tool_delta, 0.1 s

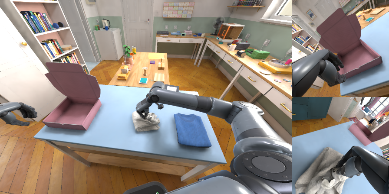R -10 528 384, 14 99 1, -99 14 -7, 0, tips 14 39 124, 24 52 125, 6 44 64, -13 42 57. L -543 384 260, 1 99 10, 6 10 -99, 21, tips 17 -28 124, 25 -65 124, 6 -65 125, -14 -66 121. Base. Head -14 43. Camera 578, 0 68 73, 100 0 0

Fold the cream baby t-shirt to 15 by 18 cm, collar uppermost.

R500499498500500500500t505518494i498483492m500500500r500500500 L500500500500500500501t500501500i500500500m500500500r501500500 E501500
